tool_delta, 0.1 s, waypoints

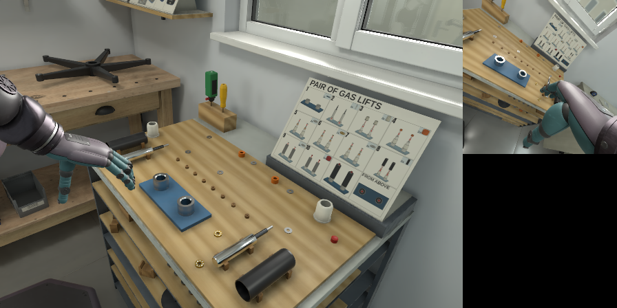R -245 384 485, 0 100 0, 83 0 56, 96, tips 15 -12 123, 21 106 124, 4 106 125, -13 107 122, -28 104 102. Base. Camera 629, 2 52 85, 100 -5 0

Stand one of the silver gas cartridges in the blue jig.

R500500537500500500500
